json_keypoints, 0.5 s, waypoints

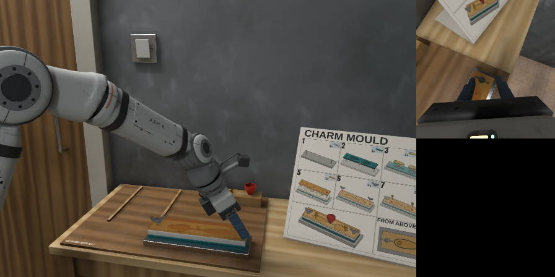R 634 -96 76, 40 -28 -87, -56 -83 1, 48. Base. Camera 50 -509 498, 72 63 -28, 66 -75 0
{"arm": {"points": [585.2, -62.2, 180.3, 652.5, -67.8, 75.4, 614.6, -123.9, 76.0]}, "base": [0.0, 0.0, 0.000]}

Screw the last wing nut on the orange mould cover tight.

{"arm": {"points": [602.9, -78.3, 179.8, 670.9, -83.4, 75.4, 633.8, -139.9, 75.8]}, "base": [0.1, 0.0, 0.000]}
